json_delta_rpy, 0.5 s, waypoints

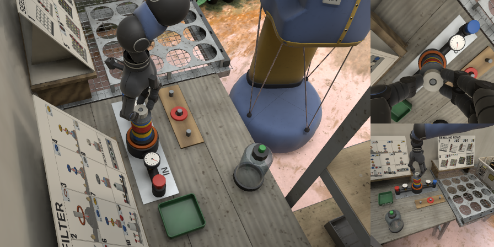R 667 -767 198, 0 1 -100, -85 52 1, 27, tips 0 -26 176, 15 23 177, -15 24 177. Base. Camera 1248 -737 981, -56 9 -82, 7 100 7

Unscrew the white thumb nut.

{"arm": {"position": {"x": -1.2, "y": 1.1, "z": -0.5}, "rotation": {"roll": -0.1, "pitch": -0.4, "yaw": 56.2}, "grip": 0.09, "thumb": {"thumb_x": 0.0, "thumb_y": 13.3, "thumb_z": -4.3}, "index": {"index_x": 0.0, "index_y": -6.4, "index_z": -1.5}, "middle": {"middle_x": 0.0, "middle_y": -7.5, "middle_z": -1.8}}, "base": {"forward": 0.2, "left": 0.1, "turn_left": 0.0}}
